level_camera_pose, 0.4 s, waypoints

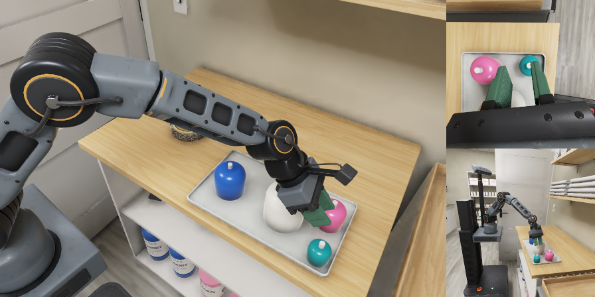R 193 506 371, 58 77 -26, -41 0 -91, 30. Camera 648, 0 67 74, 100 0 0
R548626343558577474459500409030

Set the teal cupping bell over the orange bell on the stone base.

R554641337557577472457500410030
